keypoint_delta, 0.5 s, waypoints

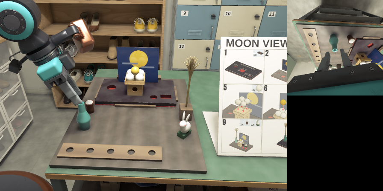R -177 311 497, 38 92 10, -24 -1 97, 34. Camera 433, 0 53 85, 100 0 0

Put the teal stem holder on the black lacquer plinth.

R505525502503499495500499503
